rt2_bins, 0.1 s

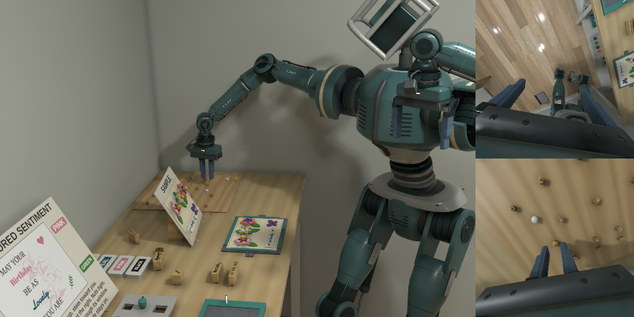R 236 -693 50, 0 -1 -100, 43 -90 1, 23. L 319 239 408, 0 0 -100, 0 -100 0, 110. Base. Camera 1398 903 790, -60 -73 -33, -76 65 -4

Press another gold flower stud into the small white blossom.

0 128 128 126 128 128 128 202 128 128 128 128 128 128 0 128 128 128
